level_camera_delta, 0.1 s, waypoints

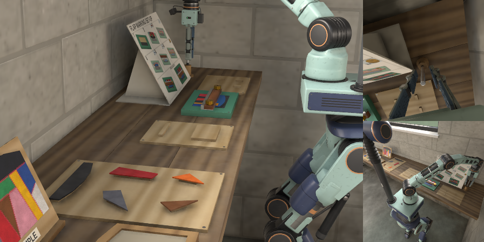R 43 430 2332, -1 100 0, 19 0 98, 40. Base. Camera 525, 1 30 96, 100 -2 0

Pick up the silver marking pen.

R495500501500500501491 B500500500
